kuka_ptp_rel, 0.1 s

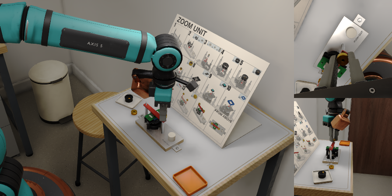R joints 38 -1 108 0 73 -167, 509 -353 95, -1 0 -100, -77 -63 1, 21. Camera -96 -921 814, 54 57 -62, 72 -69 -1

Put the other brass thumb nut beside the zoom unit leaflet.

PTP_REL {A1 0.37, A2 0.34, A3 -0.87, A4 0.28, A5 0.45, A6 0.01}
GRIP(0.3)
